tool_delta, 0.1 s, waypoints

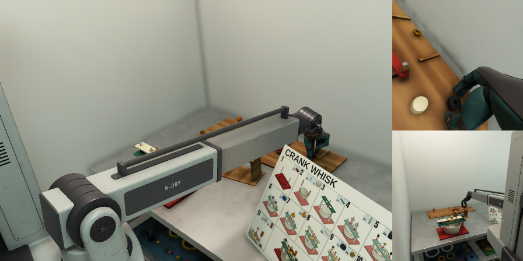R 348 816 1262, 0 100 0, 52 0 86, 41, tips 15 19 122, 24 76 123, 6 75 123, -9 32 78, -18 32 70. Base. Camera 1701, -5 47 88, 99 11 0

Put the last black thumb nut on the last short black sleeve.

R500500499500500500499t500502500i500497500m500499500r500500499l500500500 B500500500
